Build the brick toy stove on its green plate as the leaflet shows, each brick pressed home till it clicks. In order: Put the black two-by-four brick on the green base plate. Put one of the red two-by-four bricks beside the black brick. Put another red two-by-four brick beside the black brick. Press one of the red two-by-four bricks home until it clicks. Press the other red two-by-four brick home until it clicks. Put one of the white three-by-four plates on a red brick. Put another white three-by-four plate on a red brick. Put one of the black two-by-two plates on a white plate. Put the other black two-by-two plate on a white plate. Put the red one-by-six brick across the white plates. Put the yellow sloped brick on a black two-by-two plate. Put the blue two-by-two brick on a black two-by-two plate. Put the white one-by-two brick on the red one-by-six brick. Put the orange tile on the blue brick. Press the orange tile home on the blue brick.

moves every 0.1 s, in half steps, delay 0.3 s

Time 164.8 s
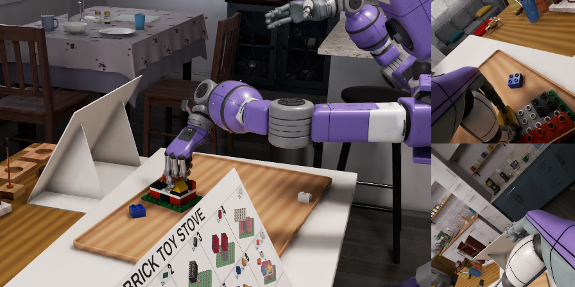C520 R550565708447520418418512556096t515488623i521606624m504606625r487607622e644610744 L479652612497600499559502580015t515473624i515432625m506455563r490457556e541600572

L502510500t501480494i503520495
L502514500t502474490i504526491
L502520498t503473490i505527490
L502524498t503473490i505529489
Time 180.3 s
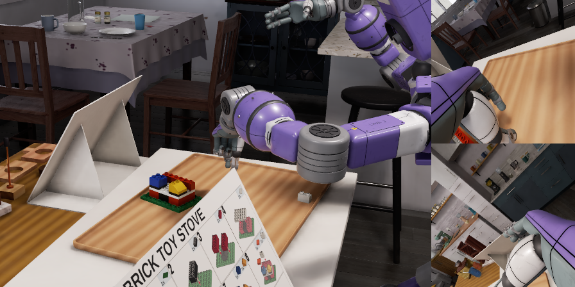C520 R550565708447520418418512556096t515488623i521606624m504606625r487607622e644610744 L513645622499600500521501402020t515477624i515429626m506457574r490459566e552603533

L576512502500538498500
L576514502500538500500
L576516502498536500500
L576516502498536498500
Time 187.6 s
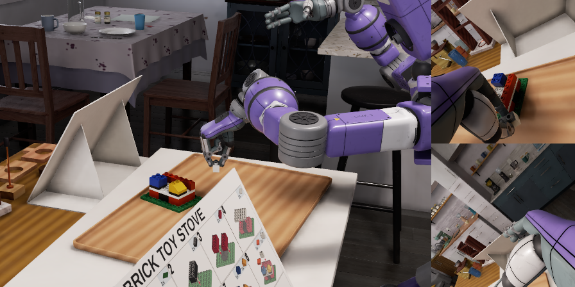C520 R550565708447521418418512556096t515488623i521606624m504606625r487607622e644610744 L501643624499600502600500509004t515469624i516444625m507455563r490456556e544602550

L466500500500464502500
L466500502500464500500
L468500502498462500500
L468500500498462502500
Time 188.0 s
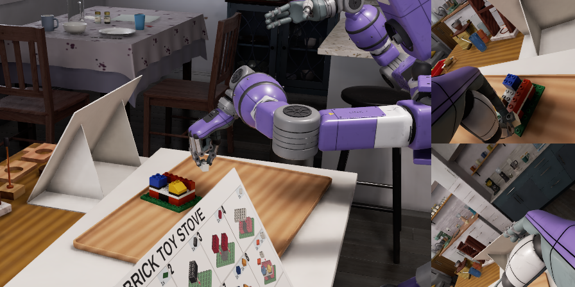C520 R550565708447521418418512556096t515488623i521606624m504606625r487607622e644610744 L493642624499600502593500537004t515469624i516444625m507455563r490456556e542601559

L468502500500464502500
L466504500500464500500e501494552
L468506500500464500500e501490558
L474510503500470502500
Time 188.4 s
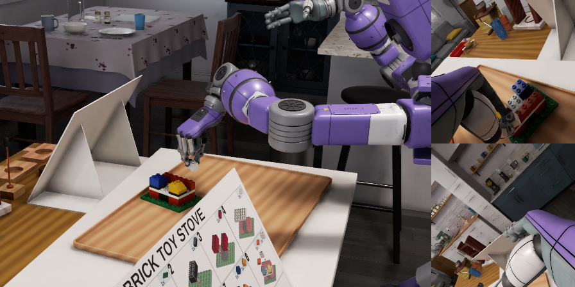C520 R550565708447521418418512556096t515488623i521606624m504606625r487607622e644610744 L486643624498600501579501561004t515469624i516444625m507455563r490456556e541601570

L480518501500478502500
L488518499500488502500
L496514500
L500508500
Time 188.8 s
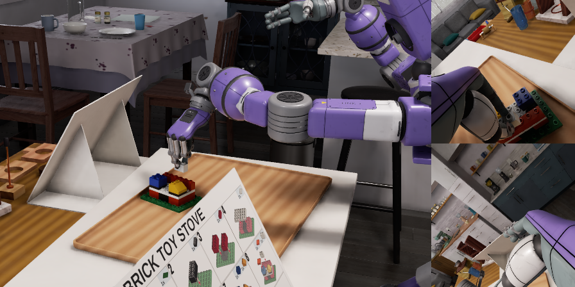C520 R550565708447521418418512556096t515488623i521606624m504606625r487607622e644610744 L479645624498600501561500579004t515469624i516444625m507455563r490456556e541600582

hold
hold
L500502500
L500504498
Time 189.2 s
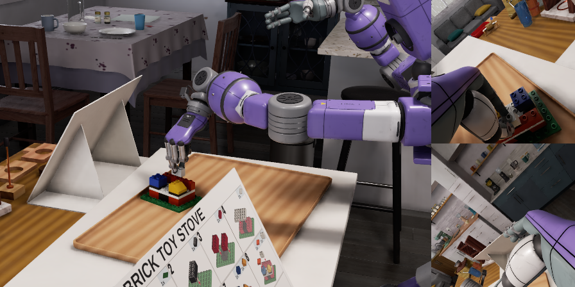C520 R550565708447520418418512556096t515488623i521606624m504606625r487607622e644610744 L478647624498600501559501581004t515469624i516444625m507455563r490456556e541601585

L500506498
L500508500
L500508500
L500506500
hold
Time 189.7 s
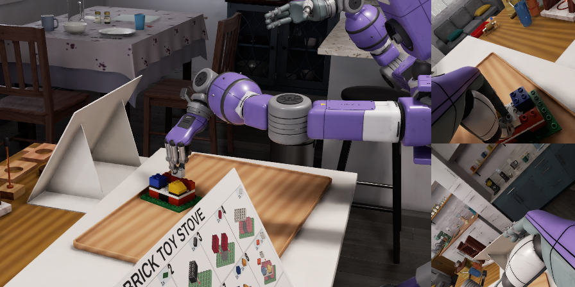C520 R550565708447520418418512556096t515488623i521606624m504606625r487607622e644610744 L478648624498600501559501581004t515469624i516444625m507455563r490456556e541602584

hold
L500508500t504476491i504523490
L500514500t504473489i505525488
L500518498t504472489i505526487
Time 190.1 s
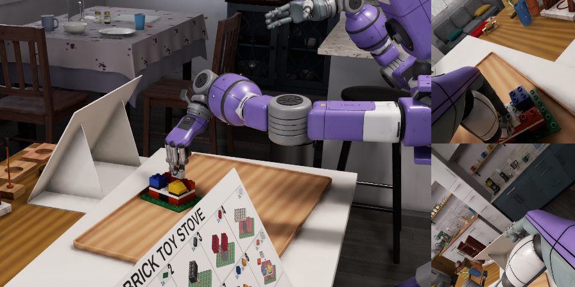C520 R550565708447520418418512556096t515488623i521606624m504606625r487607622e644610744 L478648624497600501559501581004t515469624i516444625m507455563r490456556e541602584

L500518498
L500520498
L502522498
hold
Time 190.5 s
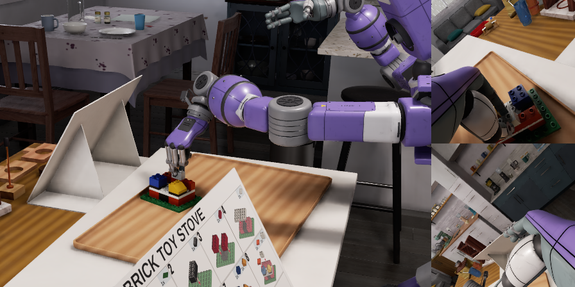C520 R550565708447520418418512556096t515488623i521606624m504606625r487607622e644610744 L479649624497600501559501581004t515468624i516444625m507455563r490456556e541603584

L500522500
hold
hold
L500512500t502479493i504521491
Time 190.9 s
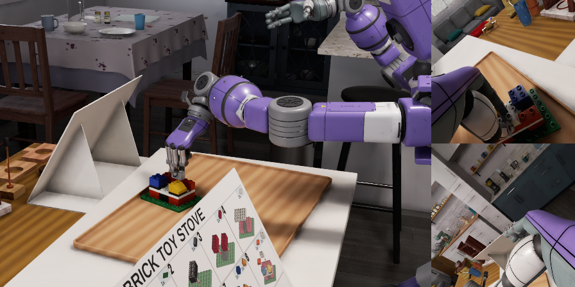C520 R550565708447520418418512556096t515488623i521606624m504606625r487607622e644610744 L479650624496600501559501581003t516468624i516444625m507455563r490456556e541603584

L500500500t500493498i501507498
L500490502t500501500i500499500
L500478502t500501500i500499500
L500460500t500501500i500499500
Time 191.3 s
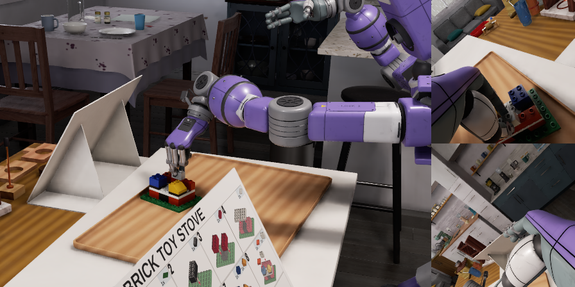C520 R550565708447520418418512556096t515488623i521606624m504606625r487607622e644610744 L479649624497600501559501581004t515468624i516444625m507455562r490456556e541603584

L502452500t500502500i500499500
L500466500t501504499i500495499m500500502r500501502
L500488500t500503500i499494500r500501505
Lt500500501i499495500m500501507r500501505
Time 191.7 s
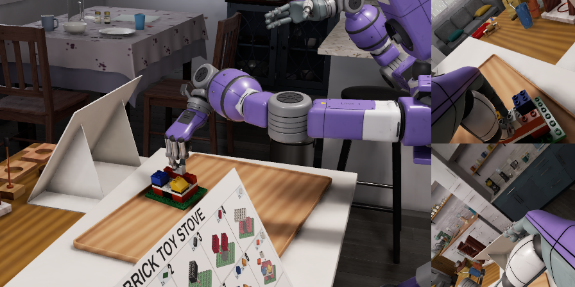C520 R550565708447520418418512556096t515488623i521606624m504606625r487607622e644610744 L479643624497600501559501581007t515470624i516441626m507455562r490456556e541601584

Lt500499501m500501504r500501505
Li500499500r500501504
Lt500503501i500494501m500500502r500502504
Lt499516502i499481502m500501503
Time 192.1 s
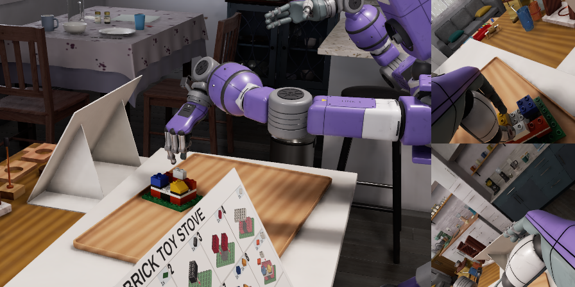C520 R549565708447520418418512556096t515488623i521606624m504606625r487607622e644610744 L479640624498600501559501581012t515473624i515435626m507456567r490458561e541599584

Lt499529501i499470501m499500505
Lt500534498i500470498m499500504r500500501
Lt501525496i501479496
hold
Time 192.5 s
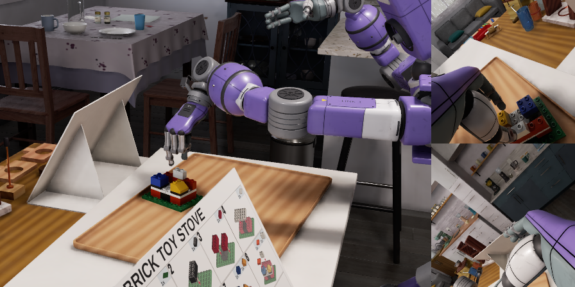C520 R550565708447520418418512556096t515488623i521606624m504606625r487607622e644610744 L479640624498600501559501581028t515482626i514422628m507457570r490460565e541599585

Lm500500501
hold
L500500498t500497501i500503501
L502502492500504498500t500492502i500509502
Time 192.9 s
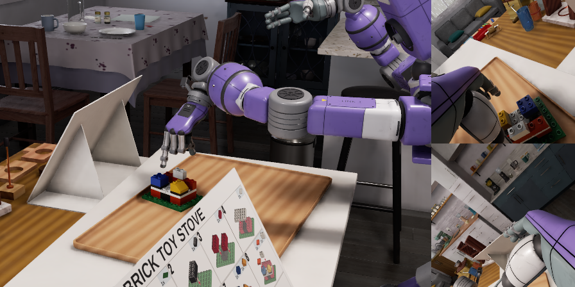C520 R550565708447520418418512556096t515488623i521606624m504606625r487607622e644610744 L479640624498600501559501581071t515512623i515395624m506457574r490460566e541599585

L507504484500510498500t500489501i500511501
L510508472500518500500t500488501i500512499e495502444
L514512465500526500500t500491498i500511493
L519514455500532498500t500491492i500512485
L521514451500536498500t500489485i501511484
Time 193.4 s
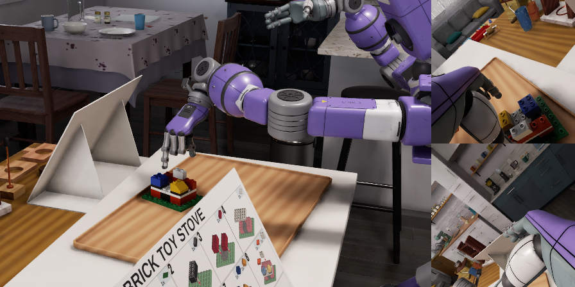C520 R550565708447520418418512556096t515488623i521606624m504606625r487607622e644610744 L479641622498600501562500579060t515505625i515404626m506457574r490460566e541599581

L519514449500536500500t500490485i501508490
L521516449500538500500t500495491i501503496
L521516449500536498500t500495495i500502499
L521516449500536498500t500497500i501504499m500500499e531500416
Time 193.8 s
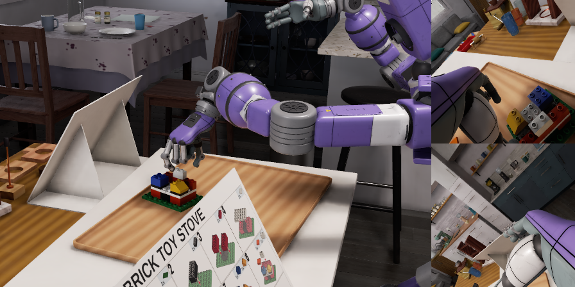C520 R550565708447520418418512556096t515488623i521606624m504606625r487607622e644610744 L483644613499600501578501562037t516490617i516421611m506457574r490460566e541601563

L521516451500536498500t500499499i500501500m501500500
L519516451500536498500t501499499i500499500
L519518449500536498500t500499499
L521516449502536500500
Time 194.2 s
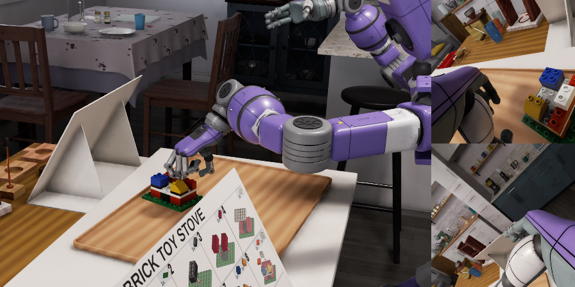C520 R550565708447520417418512556096t515488623i521606624m504606625r487607622e644610744 L488647602499600501593501538027t516483607i516425607m506457574r490460566e547602543

L521518449502538500500m499500500
L521518449500538500500
L519520449500536498500
L519520449500536498500
